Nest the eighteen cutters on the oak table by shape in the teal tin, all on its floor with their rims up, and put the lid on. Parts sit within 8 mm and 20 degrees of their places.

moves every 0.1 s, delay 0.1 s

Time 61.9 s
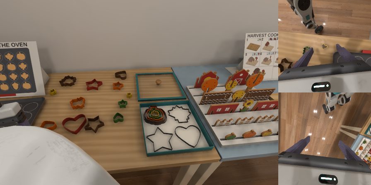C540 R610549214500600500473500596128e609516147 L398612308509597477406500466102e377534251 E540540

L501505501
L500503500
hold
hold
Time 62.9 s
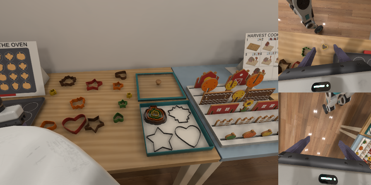C540 R610549214500600500473500596128e609516147 L398614308508597477406500466068e376535252 E540540

L500507498e500490500
L500509498e500496501
L501510500
L500511500
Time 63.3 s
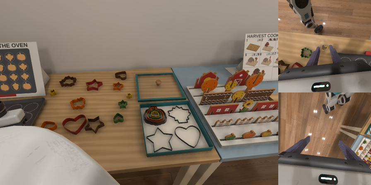C540 R610550214500600500473500596128e609517147 L398618308508597477406500466042e376532252 E540540

L500512500e500497507
L500511500e499492506
L500508500e500493507
L500506501e500494507
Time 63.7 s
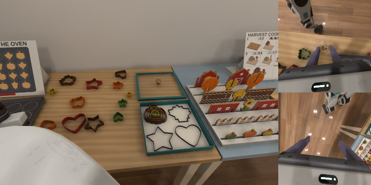C540 R610549214500600500473500596128e609516147 L398622307508597477406500466042e376530254 E540540

L500504500e500495504
Le500494503
L500501500
hold
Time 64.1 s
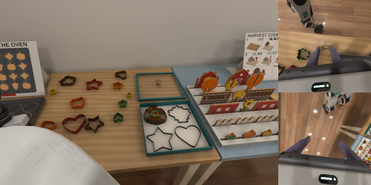C540 R610549214500600500473500596128e609516147 L398625307508597477406500466042e376528256 E540540

hold
L500500500500500500479
hold
hold
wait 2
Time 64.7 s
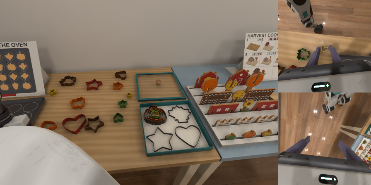C540 R610550214500600500473500596128e609516147 L398625308508597477406500466034e376528257 E540540

hold
L500499500
L500495500500500500492
L500489500
L501478500500499500500
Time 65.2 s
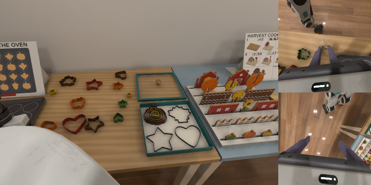C540 R610550214500600500473500596128e609516147 L398624308508597477406500466028e376528256 E540540

L504469501499497500500e502492494
L514470505499491500500e501495498
L526477510500482499500e500498504
L539487515500473499500e499501513
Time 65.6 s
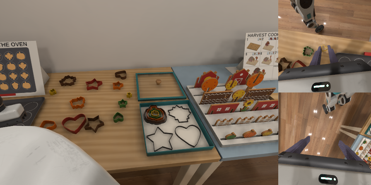C540 R610549214500600500473500596128e609516147 L401612309510597478408500460027e377524254 E540540

L549496519500467500500e497505518
L554500520500464500500
L555500520500463499500
L555500518501462499500
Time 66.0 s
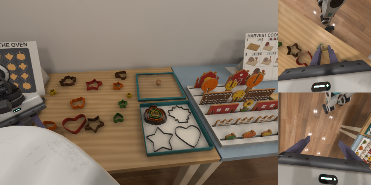C540 R610550214500600500473500596128e609516147 L421609316518597484437499422027e376525262 E540540

L556500518501462499500e501505528
L555500517501463499500e502507533
L554500516501464499500e506506541
L552500514501466499500e509505546
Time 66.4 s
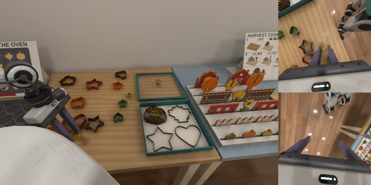C540 R610549214500600500473500596128e609516147 L446609324523597497489500401027e376527276 E540540

L550500513501467499500e515510551
L550500512501467499500
L550500510500467499500
L550499510500467499500
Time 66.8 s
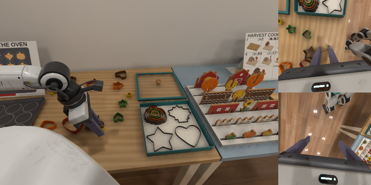C540 R610549214500600500473500596128e609516147 L468609330522597510539501408027e383530299 E540540

L552500510500465499500
L555500509501464499500
L557500508501463500500e576512555
L558499506500463500500e583507544
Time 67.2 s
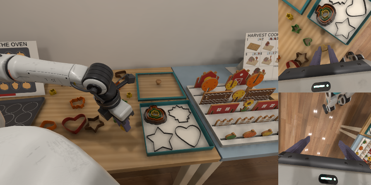C540 R610549214500600500473500596128e609516147 L491609334515597520579500439027e407537327 E540540

L558500504500463499500
L558500503501463499500
L558499501501463499500
L558500499500463499500
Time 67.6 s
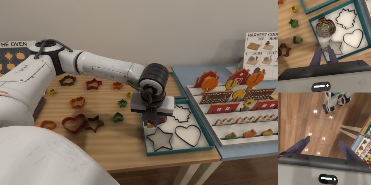C540 R610549214500600500473500596128e609516147 L517608336501597525600501492027e444540342 E540540

L559500498500463499500
L557500497501464499500
L552501496501467499500
L544503496501472499500
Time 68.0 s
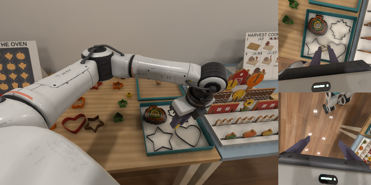C540 R610549214500600500473500596128e609516147 L542608336487597521588501547027e478543338 E540540

L529510497501482499500
L514516499501492499500
L505515501500497499500
L501510501
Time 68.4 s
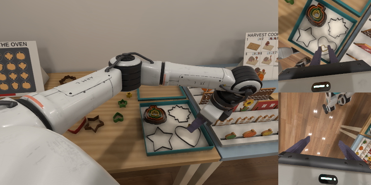C540 R610549214500600500473500596128e609516148 L556612334481597518571501571027e494545330 E540540

L500505500500500499500
hold
hold
hold
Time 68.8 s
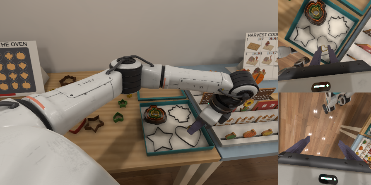C540 R610549214500600500473500596128e609516147 L556615334482597517570500571027e494547330 E540540

hold
L500501501
L501503502
L501506501
L500508500
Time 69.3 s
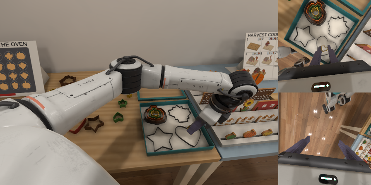C540 R610549214500600500473500596128e609516147 L556615335482597517570500572027e494547330 E540540

L500510500
L500511500
L500511500
L500509500
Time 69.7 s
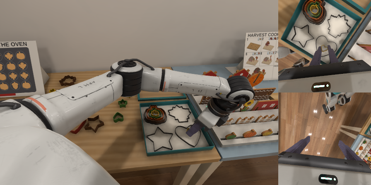C540 R610549214500600500473500596128e609516147 L556619335482597517570500571027e494549329 E540540

L501507500
L501505500
L500503500
hold
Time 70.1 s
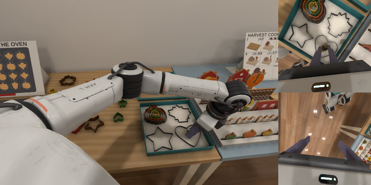C540 R610549214500600500473500596128e609516147 L556623335482597517570500571027e494550329 E540540

hold
L500500500500500500532
hold
hold
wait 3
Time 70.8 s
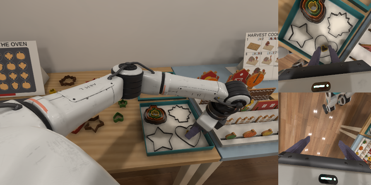C540 R610549214500600500473500596128e609516147 L556623335482597517570500571046e494550329 E540540

hold
hold
L500498500
L500493500
L499484500
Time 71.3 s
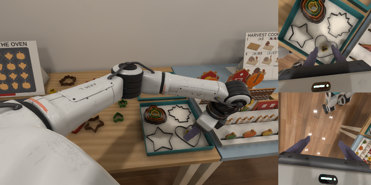C540 R610549214500600500473500596128e609516147 L556622335482597517570500571059e494550329 E540540

L498474500
L490473503
L476480507499499499500
L460489511497498497500
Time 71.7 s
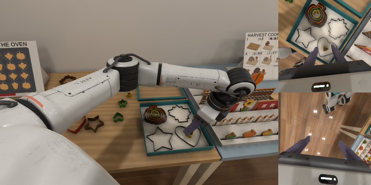C540 R610549214500600500473500596128e609516148 L553612336483597517570500571059e491546332 E540540

L446496516496497496500
L437500518496497496500
L435501518496497496500
L435501517496497496500
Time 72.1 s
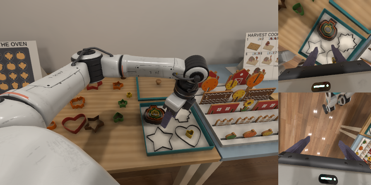C540 R610549214500600500473500596128e609516147 L529610343489599512567498574059e466546341 E540540

L435501518495496496500e427492496
L435501518495496497500
L435500518496497497500
L438500517496497496500
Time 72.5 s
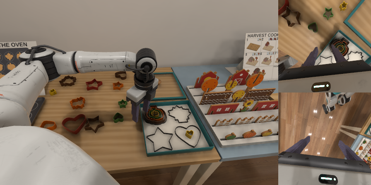C540 R610549214500600500473500596128e609516147 L500611351495600506563499578059e433544339 E540540

L444500516496497497500
L456501512497498498500
L474501507498499499500
L488505503499499500500
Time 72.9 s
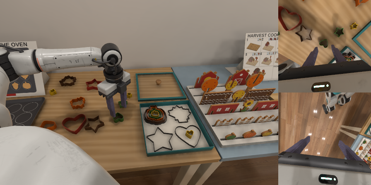C540 R610549214500600500473500596128e609516147 L478611357500600501560500580059e410539329 E540540

L497512501
L500515501
L500513500
L499508500
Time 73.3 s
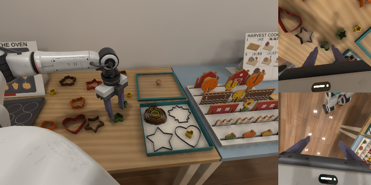C540 R610549214500600500473500596128e609516147 L477616357500600500560500580059e408540328 E540540

L500503500
hold
hold
L501504500
L501508500
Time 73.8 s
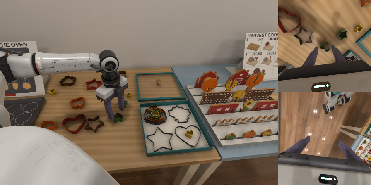C540 R610549214500600500473500596128e609516147 L476617357500600500559500580059e408540328 E540540

L500511500
L500512500500500499500
L500512500
L500510500
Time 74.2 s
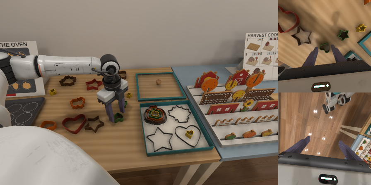C540 R610549214500600500473500596128e609516147 L477622357500600500559500580059e408541328 E540540

L500506500
L500503500
hold
hold
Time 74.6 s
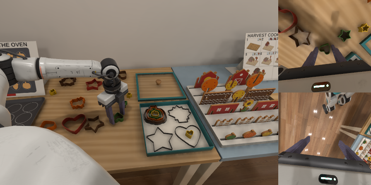C540 R610549214500600500473500596128e609516147 L477625357500600500559500580059e409542328 E540540

hold
L500500500500500500478
hold
hold
hold
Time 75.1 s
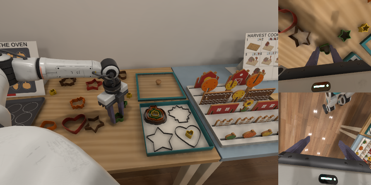C540 R610549214500600500473500596128e609516147 L477625357500600500559500580044e409542328 E540540

hold
L500500500500500500492
L500498500
L500493500
L501484500
L501473499500501500500
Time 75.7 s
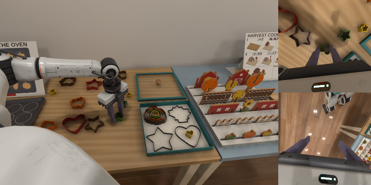C540 R610549214500600500473500596128e609516147 L477624357501600500559500580044e408542328 E540540

L504469498500506500500
L511473497500513501500
L519482495500522501500
L526493493500530500500e519501512
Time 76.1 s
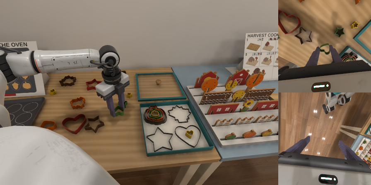C540 R610549214500600500473500596128e609516147 L479612356500600500567499574044e409540329 E540540

L530499492500535500500
L532500492500536500500
L532500491500536500500
L531500491500536499500
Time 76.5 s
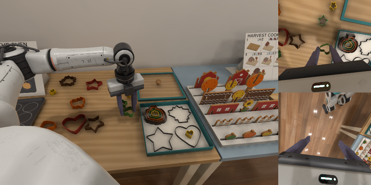C540 R610549214500600500473500596128e609516147 L492610353500600500595500532044e419541334 E540540

L531500492500536499500
L531500492500537499500
L531500491500537500500
L531500491501537500500e529501507
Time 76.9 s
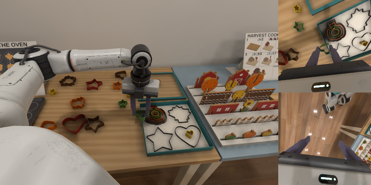C540 R610549214500600500473500596128e609516147 L506610349500600500597499476044e431544339 E540540

L532500492501536499500e530498506
L532500492500536499500
L531500491500537500500
L531500491500537500500
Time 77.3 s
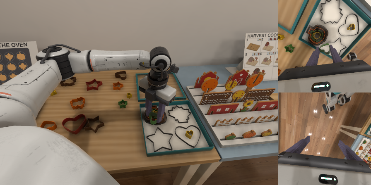C540 R610550214500600500473500596128e609516147 L520610345500600500569500428044e444544342 E540540

L531500491500536499500
L531500491500536499500
L531500492501537500500
L531500492501537500500
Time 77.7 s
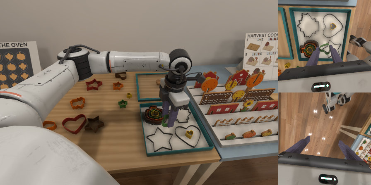C540 R610550214500600500473500596128e609516147 L533610341500600499520499402044e458545342 E540540

L531500491500537499500
L531499491500537499500
L530500492500535499500
L528501493500532500500
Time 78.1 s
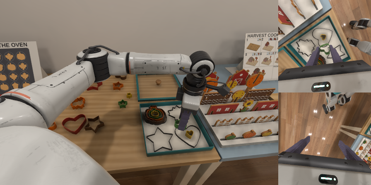C540 R610550214500600500473500596128e609516147 L547610337500600500463500407044e472544340 E540540

L521505494500525500500
L512512496501515499500
L505515499501507499500
L502513500
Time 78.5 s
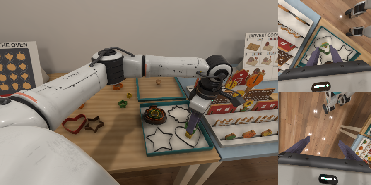C540 R610550214500600500473500596128e609516147 L556613335500600500432500427044e481545337 E540540

L501508500
hold
hold
hold
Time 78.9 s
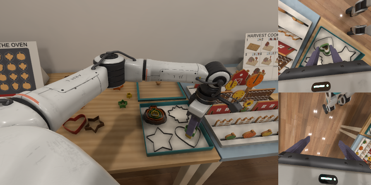C540 R610550214500600500473500596128e609516147 L557616335500600500430500428044e482546336 E540540

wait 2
L499501500
L499503500
L499506500
L500508500
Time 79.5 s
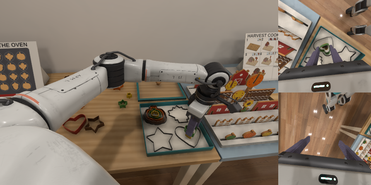C540 R610550214500600500473500596128e609516147 L557617335500600500430500428044e482547336 E540540

L500509500
L500510500
L500511500
L500510500
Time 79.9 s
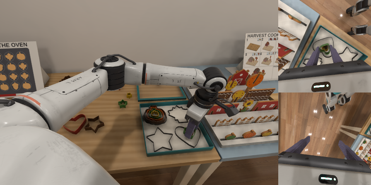C540 R610550214500600500473500596128e609516147 L557622335500600500430500428044e482548336 E540540

L500507500
L500505500
hold
hold
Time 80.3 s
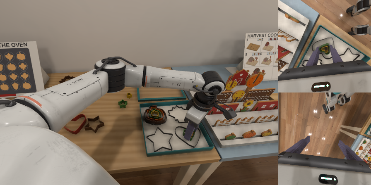C540 R610550214500600500473500596128e609516147 L557624335500600500430500428044e482550336 E540540

L500501500499500500531
hold
L500501500500500500500
hold
hold
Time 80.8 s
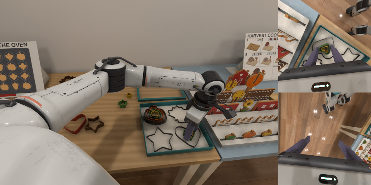C540 R610550214500600500473500596128e609516147 L557624335500600500430500428063e482550335 E540540

hold
hold
L500495500
L500489500
L499478501
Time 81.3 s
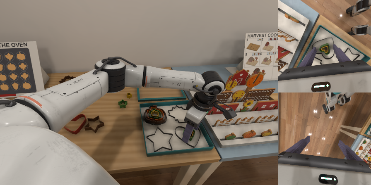C540 R610550214500600500473500596128e609516147 L557624335500600500430500428075e482550335 E540540

L495471500
L482475501500498500500
L466484502500496500500
L449492503500494500500
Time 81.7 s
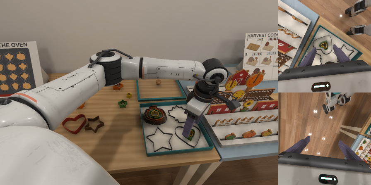C540 R610550214500600500473500596128e609516147 L553613335500600500431500427075e478545338 E540540

L438498504499493501500
L433501504499492501500
L432501504499492501500
L432501503499492501500
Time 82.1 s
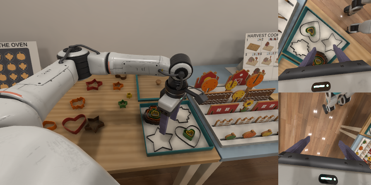C540 R610550214500600500473500596128e609516147 L528611337501600500439501421075e452544342 E540540

L432500504499492501500
L432500504499492501500
L432501504499492501500
L432501504500492501500
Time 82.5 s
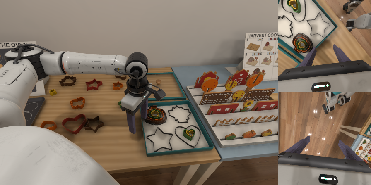C540 R610550214500600500473500596128e609516147 L498611338501600500449500414075e422542336 E540540

L432501503500492501500
L432500503499492501500
L432500504499492501500
L433500504499492501500e461485449
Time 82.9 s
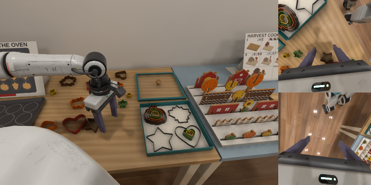C540 R610550214500600500473500596128e609516147 L468611340501600500460500408075e396534318 E540540

L433500504500492501500
L433500504500492501500
L432500504500492501500
L432500504500492501500e487491458
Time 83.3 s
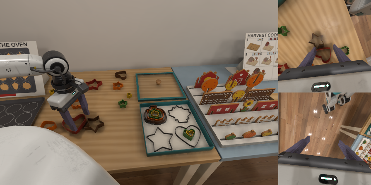C540 R610549214500600500473500596128e609516147 L438611342501600500472500404075e382527295 E540540

L433500504500492501500e491495464
L438500503500492501500e494496471
L446500503500493501500e497497481
L464500503500496500500
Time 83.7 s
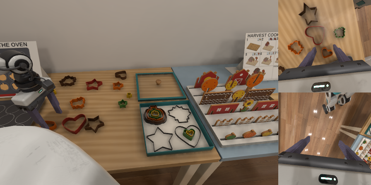C540 R610549214500600500473500596128e609516147 L409611343500600500484500401075e377524278 E540540

L481502502500498501500
L492508501500499501500
L498514500
L500514500
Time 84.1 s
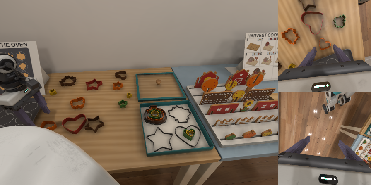C540 R610549214500600500473500596128e609516147 L398613344500600499488499401075e377524276 E540540

L500511500
L500506500
hold
hold
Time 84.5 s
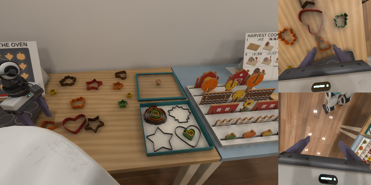C540 R610549214500600500473500596128e609516147 L398618344500600499488499401075e377524277 E540540

L501503499
L502507498501499500500
L501511498
L500513499
